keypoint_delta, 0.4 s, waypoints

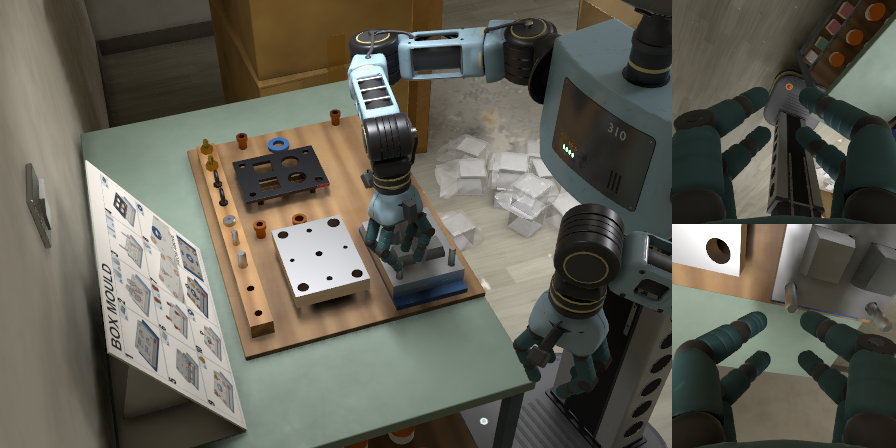R 77 911 898, 11 98 -17, 86 0 52, 24, tips 19 -20 131, 19 20 131, -19 20 131, -19 -20 131. L 247 791 569, 1 100 0, -77 0 63, 22, tips 19 19 131, 19 -19 131, -19 -19 131, -19 18 131. Base. Camera 1037, -2 68 73, 100 4 0

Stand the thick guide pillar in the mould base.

R354493536485495487503495468t500499500i500501500m500502500r500498500 L500500500496500503503500498t500500500i500500500m500500500r500500500 B500500500
